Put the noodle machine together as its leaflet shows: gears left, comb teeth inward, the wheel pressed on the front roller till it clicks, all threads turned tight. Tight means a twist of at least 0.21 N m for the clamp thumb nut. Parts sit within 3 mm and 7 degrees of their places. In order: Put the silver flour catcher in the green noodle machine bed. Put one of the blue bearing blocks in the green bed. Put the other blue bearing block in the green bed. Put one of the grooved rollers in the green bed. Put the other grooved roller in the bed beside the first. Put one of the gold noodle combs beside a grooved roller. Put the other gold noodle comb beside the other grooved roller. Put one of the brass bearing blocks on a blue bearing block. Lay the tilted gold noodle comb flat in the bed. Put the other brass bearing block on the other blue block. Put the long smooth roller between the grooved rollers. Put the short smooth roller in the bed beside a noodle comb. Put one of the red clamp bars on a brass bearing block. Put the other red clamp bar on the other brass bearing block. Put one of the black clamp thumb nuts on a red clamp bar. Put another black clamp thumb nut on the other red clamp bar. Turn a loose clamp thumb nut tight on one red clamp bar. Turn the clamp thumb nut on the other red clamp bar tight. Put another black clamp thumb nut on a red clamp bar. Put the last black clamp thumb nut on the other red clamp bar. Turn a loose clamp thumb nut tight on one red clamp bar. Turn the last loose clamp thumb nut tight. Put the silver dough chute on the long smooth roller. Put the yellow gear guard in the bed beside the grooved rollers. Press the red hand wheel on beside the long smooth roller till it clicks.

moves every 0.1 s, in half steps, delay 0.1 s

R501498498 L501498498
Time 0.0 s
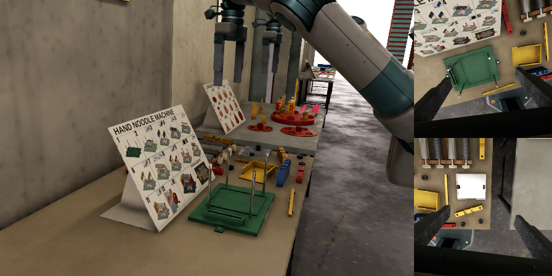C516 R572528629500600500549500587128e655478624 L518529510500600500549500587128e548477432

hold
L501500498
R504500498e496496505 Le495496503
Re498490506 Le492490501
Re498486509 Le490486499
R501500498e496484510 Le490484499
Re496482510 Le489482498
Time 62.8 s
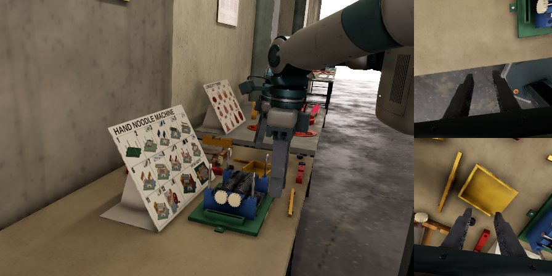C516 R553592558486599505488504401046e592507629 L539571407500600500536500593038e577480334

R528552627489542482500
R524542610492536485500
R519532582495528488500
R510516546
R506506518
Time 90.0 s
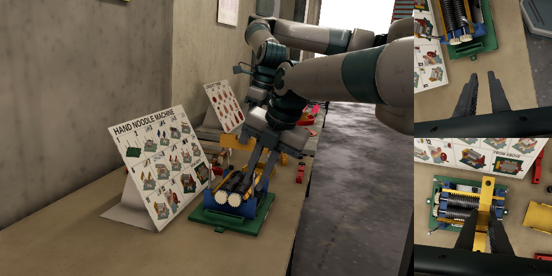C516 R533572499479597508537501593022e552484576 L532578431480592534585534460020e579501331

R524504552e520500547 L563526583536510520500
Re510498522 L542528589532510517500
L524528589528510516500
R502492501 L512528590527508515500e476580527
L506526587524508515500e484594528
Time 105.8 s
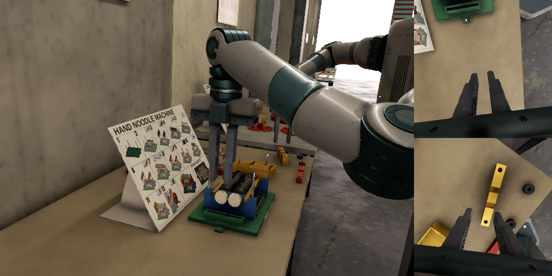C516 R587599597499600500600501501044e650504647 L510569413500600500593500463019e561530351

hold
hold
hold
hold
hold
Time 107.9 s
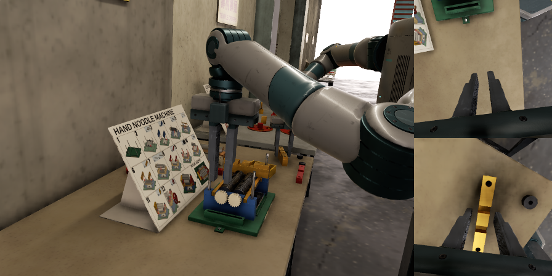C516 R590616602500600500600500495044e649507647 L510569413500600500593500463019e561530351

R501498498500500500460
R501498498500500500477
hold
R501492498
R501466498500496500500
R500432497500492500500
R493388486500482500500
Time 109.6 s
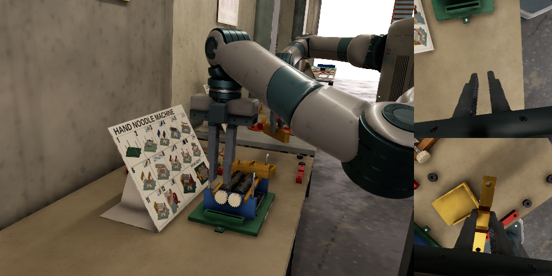C516 R571580566501600501593499538022e610496639 L510569413500600500593500463019e561529351

R433470360499470502500e346476396
R431468359499470502500e355476383
R433466360499470502500e370478378
R433466360499470502500e383480373
R432468362499470502500e397482371
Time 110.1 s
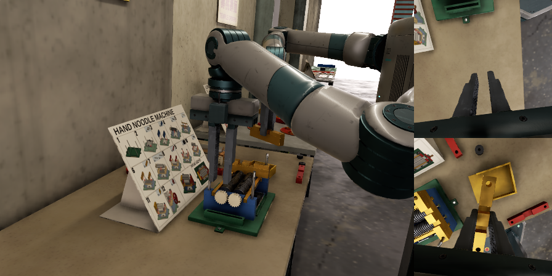C516 R555575536500600501582499558022e576491616 L510569413500600500593500463019e561529351

R432468362499470502500e408484371
R433468363499472502500e419486367
R433468363499472502500e429488365
R433468363499470502500e439490366
R432466365497470503500e449492366
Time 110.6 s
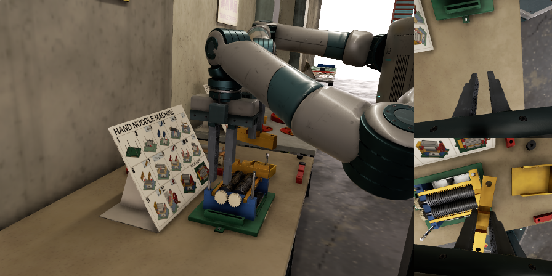C516 R540570505501600501567499574022e556488587 L510569413500600500593500463019e561529351

R432468365497470503500e457494366
R432480367497468503500e464504364
R437496374499468502500e472514367
R453526407499470502500
R472548444500474503500
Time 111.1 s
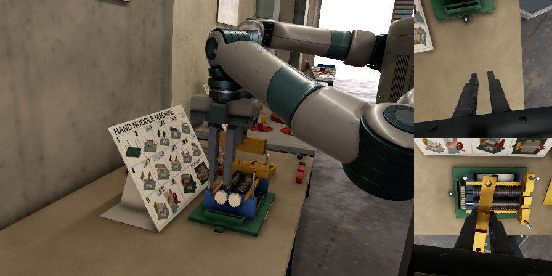C516 R525567475501600500547499588022e546488557 L510569413500600500593500463019e561529351

R487544481
hold
R500498506499498502500
hold
R503492503
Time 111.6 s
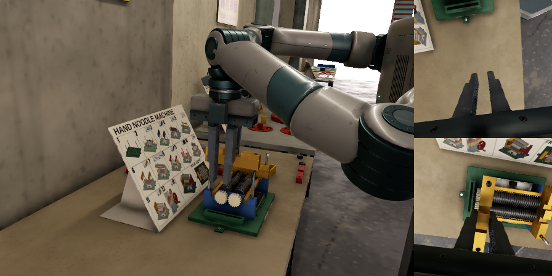C516 R521575468500600500537500593022e545493549 L510569413500600500593500463019e561529351

hold
R502500504
R503510505
R505522507
R505532504
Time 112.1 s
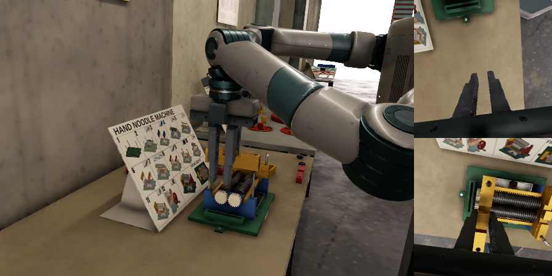C516 R521576468500600500536500593022e545494549 L510569413500600501593500463019e561529351

R503558503
R503582500
R502574501
R503558500
R504536501
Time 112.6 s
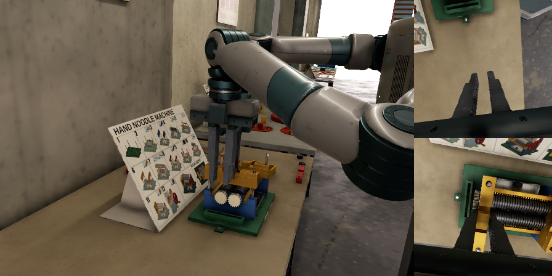C516 R521590468500600501536499593022e544503548 L510570413500600500593500463019e561529351

R504526501500500500500
hold
R502500501
hold
hold
R503492503
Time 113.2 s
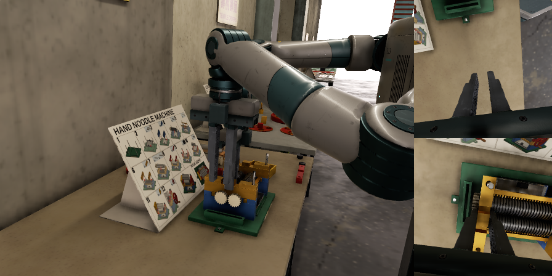C516 R521597468500600500536500593022e544507547 L510569413500600500593500463019e561529351

hold
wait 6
R502498501500500500529
hold
R503498503
hold
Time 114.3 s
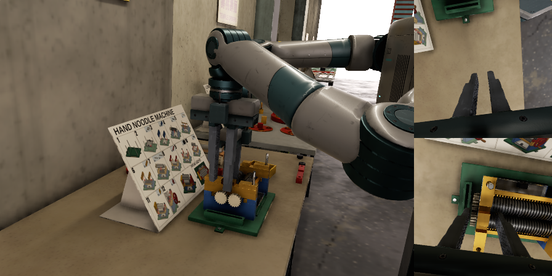C516 R521596468500600500536500593051e544507548 L510569413500600500593500463019e561529351

R503492503
R503464503
R502430504
R501390517
R500374540
R495390580
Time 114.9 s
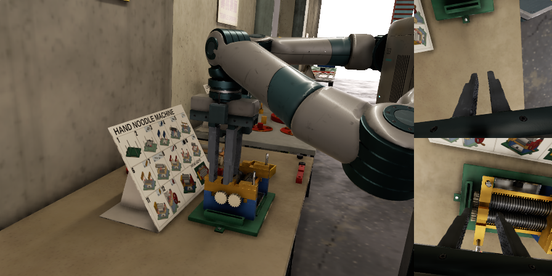C516 R521587469500600500536500593051e544501549 L510569413500600501593500463019e561529351

R490426616
R487472644
R486504654
R486526657e540516625
R487532655e547514620
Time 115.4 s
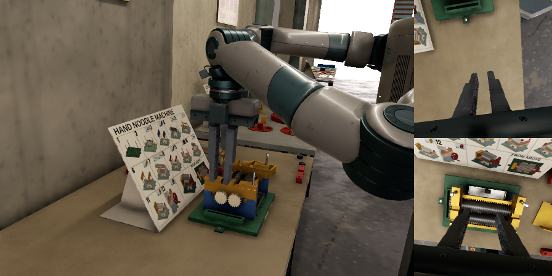C516 R519573493500600500536500593051e549493572 L510569413500600501593500463019e561529351

R487534655
R489534657
R486532657
R486534657500500500500
R486534657
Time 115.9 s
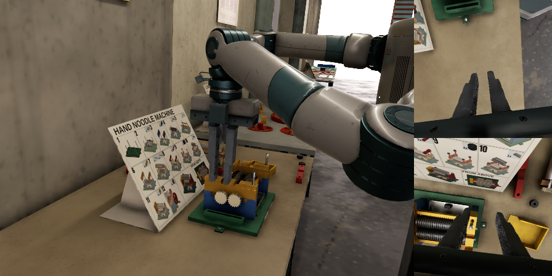C516 R515580527500600500536500593051e561497597 L510569413500600501593500463019e561529351

R486534657e561518579
R487534655e559512569
R487534655
R487534655
R486532654
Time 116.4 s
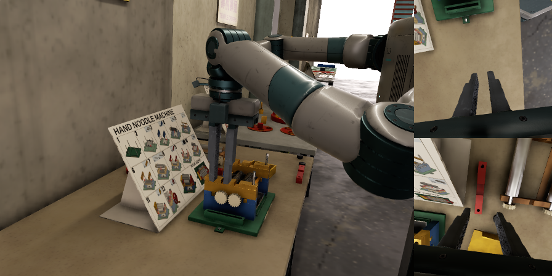C516 R512588561500600499536500593051e575501615 L510569413500600500593500463019e561529351

R486532654
R486534654
R486532654
R487532650e519518514
R489528633
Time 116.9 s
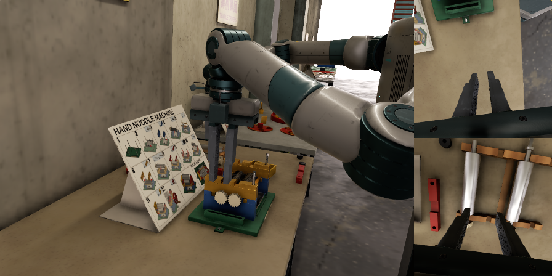C516 R508596595501600499536501593051e585505624 L510569413500600500593500463019e561529351

R491522606
R496512563
hold
R500498506
hold
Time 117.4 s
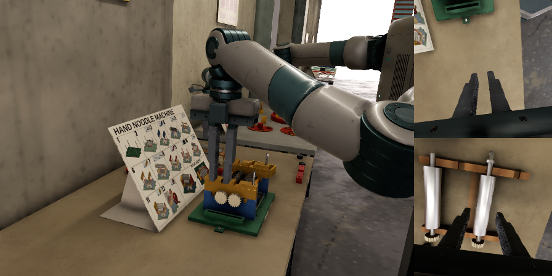C516 R506601615500600499536501593051e588508626 L510569413500600500593500463019e561529351

hold
R501530498
R504562498
R504586498
R503584500
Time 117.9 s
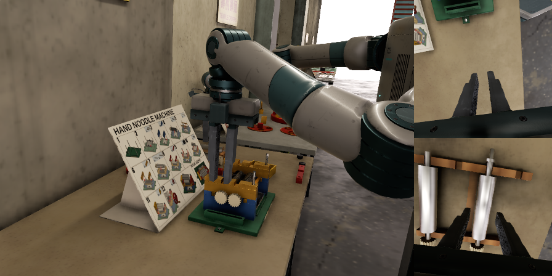C516 R507607616500600500536500593051e587510625 L510569413500600500593500463019e561529351

R503558500
hold
R503504497
hold
hold
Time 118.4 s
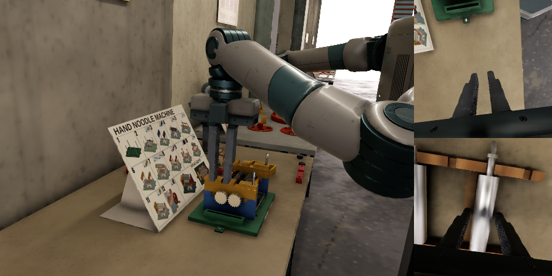C516 R507617616500600500536500593051e586516623 L510569413500600500593500463019e561529351

R501498498500500500460
R501498498500500500460
R503498500500500500464
hold
R503494500
R503474500
R501448498
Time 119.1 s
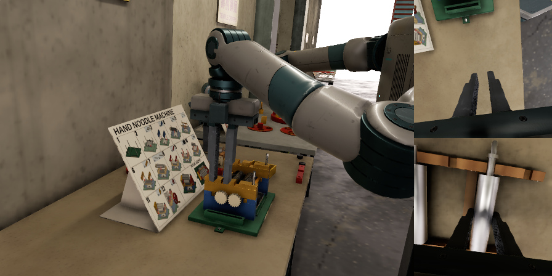C516 R507617615500600500536500593036e586516623 L510569413500600500593500463019e561529351

R504414493502502501500
R511388481500508500500e514442517
R530386450500518500500
R549398418500530500500
R567426392500540500500
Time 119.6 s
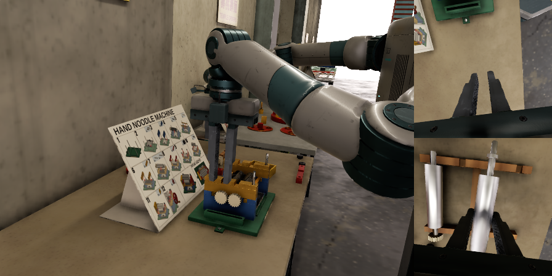C516 R509599611500600500543500590037e589507627 L510569413500600500593500463019e561529351

R576450375498546499500
R579466365498548499500
R575470361498550499500e491486495
R570470357498552499500e478488486
R564470355497552500500e461490474
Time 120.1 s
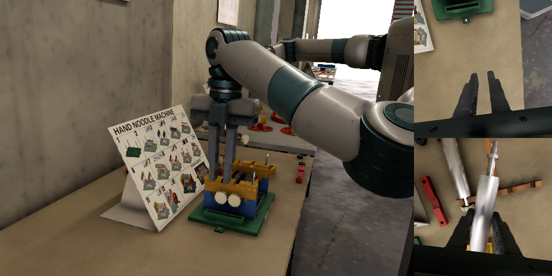C516 R525590584499600501571500570037e594502630 L510569413500600500593500463019e561529351

R557470351498552499500e448492463
R548470349498552499500e432494450
R540472347498552499500e422494438
R533472346497552500500e415494424
R524472344497552500500e408494410
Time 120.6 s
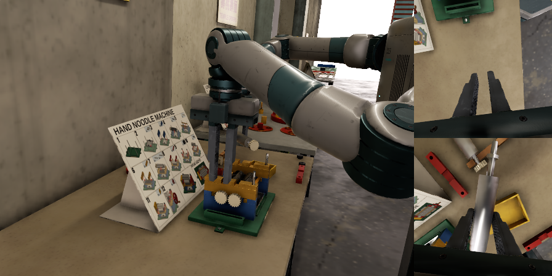C516 R535585552500600501593500537037e583499622 L510569413500600500593500463019e561529351

R517470343498552499500e406490401
R508470343500552500500e405490386
R500470344500550500500e410492380
R493472346499550502500e418494374
R487472346499550502500e425492364
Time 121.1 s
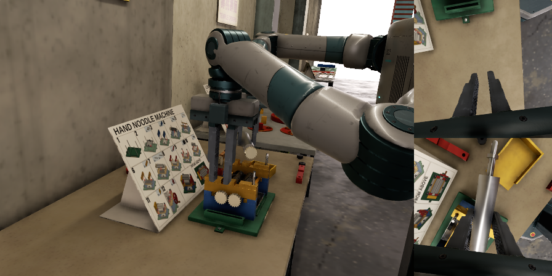C516 R537579518500600501600500498037e563498600 L510569413500600500593500463019e561529351

R487486349499550502500e435500364
R488500358499546502500e445512365
R489530396499534502500e464528401
R495552438497520500500e480538438
R498548477
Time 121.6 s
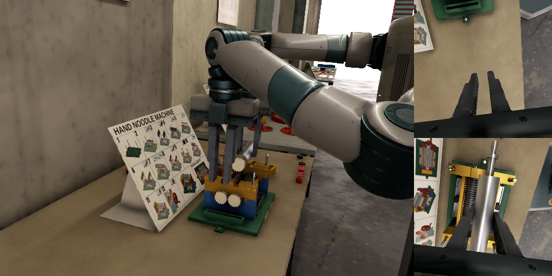C516 R534581488500600501594500465037e549498572 L510569413500600500593500463019e561529351

hold
R500500503499500502500
hold
R504496501
hold
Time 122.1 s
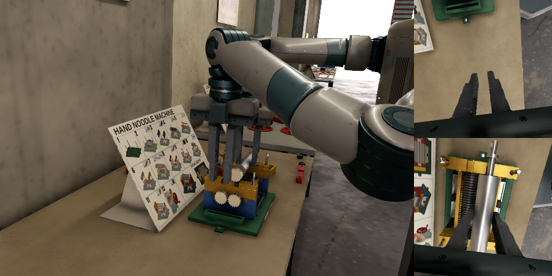C516 R533586486500600500593500463037e548502569 L510569413500600500593500463019e561530351

R503504503
R505514504
R505522504
R506526502
R504528501
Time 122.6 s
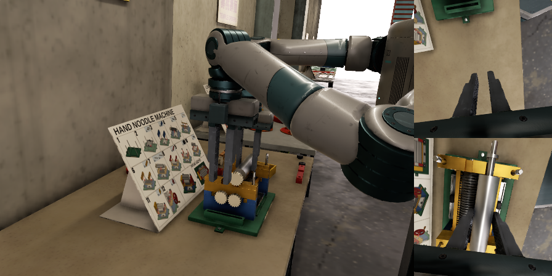C516 R534590487500600500593500463037e548504569 L510569413500600500593500463019e561530351

R503528500
R502518501
R504506501499500502500
hold
hold
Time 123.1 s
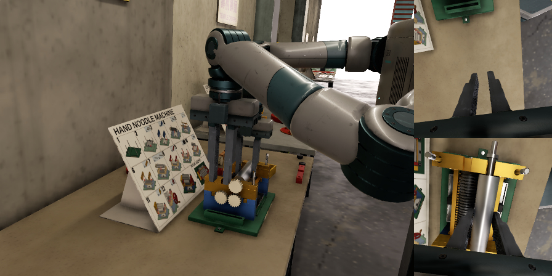C516 R534595486500600500593500464037e548508568 L510569413500600500593500463019e561530351

hold
R503494503
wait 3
R502498501500500500510
R503498500500500500509
hold
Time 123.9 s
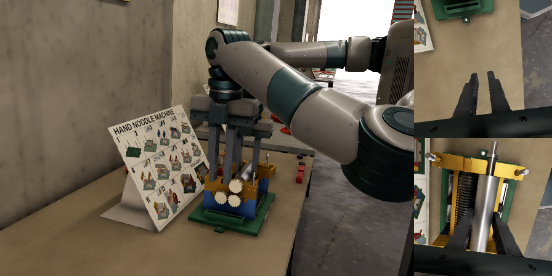C516 R534595487500600500593500464037e548508568 L510569413500600500593500463019e561530351

hold
R502492501
R503472503500502500500
R503442503500508500500
R502414504500520500500
